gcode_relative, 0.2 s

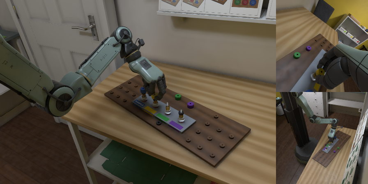R 622 32 891, 1 0 -100, 21 -98 0, 18, tips 19 36 148, 31 73 150, 8 74 150, -13 52 67. Base. Camera 142 -632 1473, 43 70 -57, 80 -58 -12

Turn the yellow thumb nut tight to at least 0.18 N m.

G91 G1 X0.1 Y0.4 Z0.8 A-0.2 B0.1 C-11.9 S3.4
